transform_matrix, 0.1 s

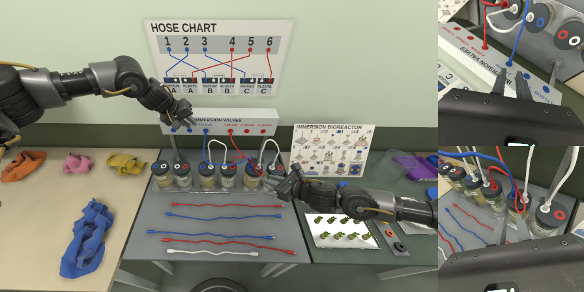R 512 -213 208, 67 49 -56, 64 -76 9, 21. L 668 114 379, 39 -41 -82, -4 89 -46, 21. Base. Head 0 45. Camera 133 -1 783, 71 0 -71, 0 -100 0
right matrix: 0.385 0.639 0.666 0.512 0.418 -0.764 0.492 -0.213 0.823 0.089 -0.561 0.208; gripper: 0.021
left matrix: -0.918 -0.042 0.395 0.668 -0.215 0.888 -0.406 0.114 -0.334 -0.458 -0.824 0.379; gripper: 0.021
base: 0.000 0.000 0.000
head: -0.001 0.782

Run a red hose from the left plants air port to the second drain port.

right matrix: 0.399 0.718 0.571 0.489 0.564 -0.683 0.465 -0.227 0.723 0.137 -0.677 0.207
left matrix: -0.904 -0.166 0.393 0.624 -0.313 0.884 -0.347 0.128 -0.290 -0.437 -0.851 0.390
